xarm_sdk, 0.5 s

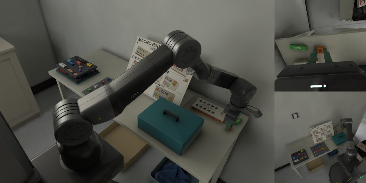R 656 -350 19, 0 0 -100, -100 -1 0, 23. Base. Camera -124 -475 759, 57 54 -62, 68 -73 -1
arm.set_servo_cartesian([655.7, -349.7, 19.2, -179.8, 0.0, -89.3])
arm.set_gripper_position(177)
base.move(0.0, 0.0, 0.0)

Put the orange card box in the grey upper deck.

arm.set_servo_cartesian([641.4, -301.4, 70.6, -179.8, 0.0, -89.3])
arm.set_gripper_position(0)
base.move(0.0, -0.1, 0.0)
